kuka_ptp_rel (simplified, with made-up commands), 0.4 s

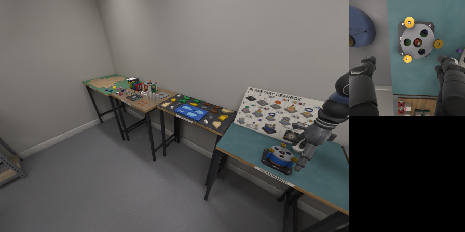R joints 23 116 -33 123 -71 16 164, 418 -683 122, 0 1 -100, 64 -77 -1, 152, tips 0 -91 177, 15 89 179, -15 88 179. Torso joints 579. Base. Camera 139 -25 614, 82 -15 -56, -18 -98 -1

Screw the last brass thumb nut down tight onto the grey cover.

PTP_REL {A1 -0.99, A2 0.55, A3 0.34, A4 -0.13, A5 0.65, A6 0.41, A7 -15.40}
GRIP(135.6)
SET_thumb({thumb_x 0.0, thumb_y 13.8, thumb_z 0.2})
SET_index({index_x 0.0, index_y -13.2, index_z 0.4})
SET_middle({middle_x 0.0, middle_y -12.9, middle_z 0.3})
